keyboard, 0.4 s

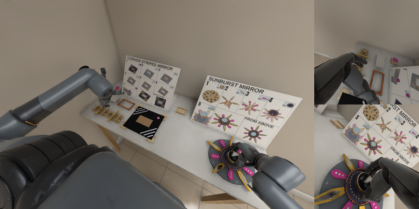R 381 568 170, -2 100 -1, 33 2 95, 50, tips 15 12 123, 27 80 124, 6 78 124, -13 42 57. L -256 448 469, 32 71 63, 89 -45 6, 96, tips 17 13 122, 29 -106 123, 6 -107 125, -18 -107 121. Base. Camera 613, 0 74 67, 100 0 0

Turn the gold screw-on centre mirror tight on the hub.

R> d1 e43 x15
